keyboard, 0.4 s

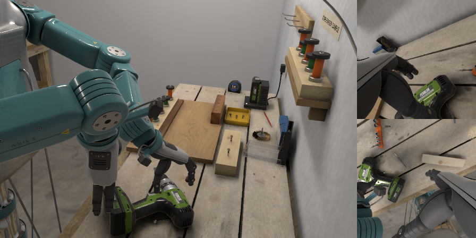R -126 348 532, -14 40 90, -8 91 -42, 96, tips 20 -16 121, 27 143 97, 5 153 102. L 6 528 683, 0 100 0, -90 0 -43, 81, tips 15 1 124, 21 -94 126, 4 -94 125. Base. Camera 648, 1 44 90, 100 -3 0

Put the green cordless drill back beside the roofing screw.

L> a14 r19 w3 x1
